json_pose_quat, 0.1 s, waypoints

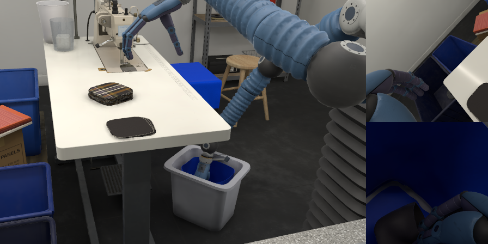R 366 -711 130, -22 -19 -96, 72 63 -29, 2, tips 14 29 144, 21 48 143, 5 44 142, -10 42 138. L 778 -153 1006, 0 0 -100, -100 0 0, 116, tips 15 27 139, 23 -111 142, 6 -111 142, -11 -111 137. Camera 1030 868 1307, -29 -86 -43, -95 29 5
{"right": {"position": [0.366, -0.711, 0.130], "rotation": [0.062, -0.406, -0.902, 0.134], "gripper": 0.002, "thumb": [0.014, 0.029, 0.144], "index": [0.021, 0.048, 0.143], "middle": [0.005, 0.044, 0.142], "ring": [-0.010, 0.042, 0.138]}, "left": {"position": [0.778, -0.153, 1.006], "rotation": [0.000, 0.707, -0.707, -0.001], "gripper": 0.116, "thumb": [0.015, 0.027, 0.139], "index": [0.023, -0.111, 0.142], "middle": [0.006, -0.111, 0.142], "ring": [-0.011, -0.111, 0.137]}}

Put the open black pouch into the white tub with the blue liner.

{"right": {"position": [0.365, -0.710, 0.130], "rotation": [0.064, -0.407, -0.901, 0.133], "gripper": 0.003, "thumb": [0.015, 0.029, 0.145], "index": [0.023, 0.056, 0.142], "middle": [0.006, 0.056, 0.142], "ring": [-0.010, 0.058, 0.138]}, "left": {"position": [0.779, -0.153, 1.006]}}
